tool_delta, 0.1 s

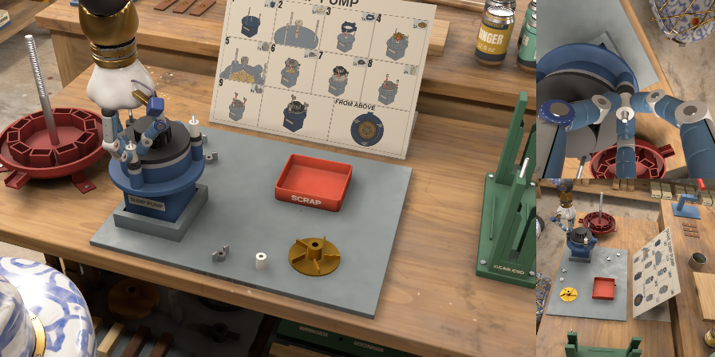R -201 537 753, 0 100 0, -98 1 -20, 10, tips 0 -13 146, 11 7 145, -11 7 145. Base. Camera 1530, 0 62 79, 100 -1 0

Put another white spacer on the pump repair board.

R499500480500500500490t500508496i490494494m510494494
